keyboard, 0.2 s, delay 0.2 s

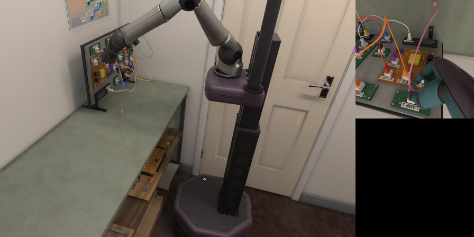R -345 462 1337, -59 4 80, -3 100 -7, 1, tips 14 35 124, 16 58 126, 6 45 62, -10 43 56, -22 41 51. Base. Camera 1667, 4 53 85, 100 -7 0

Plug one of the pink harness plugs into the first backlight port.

> x1
